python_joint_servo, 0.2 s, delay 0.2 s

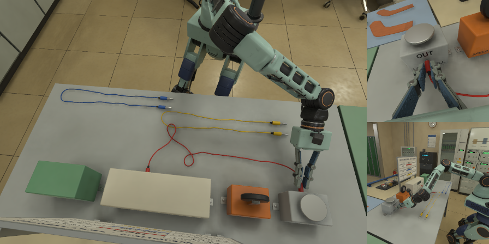R joints -26 73 58 92 47 -66 112, 470 582 60, 73 36 -58, 44 -90 0, 13. Torso joints 331. Camera 769 321 754, -36 -26 -90, -54 84 -3
arm.servo_j([-0.458, 1.279, 1.015, 1.603, 0.823, -1.160, 1.962])
arm.gripper.move(0.013)
torso.move(0.331)

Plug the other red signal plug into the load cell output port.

arm.servo_j([-0.460, 1.289, 1.009, 1.564, 0.809, -1.141, 1.955])
arm.gripper.move(0.000)
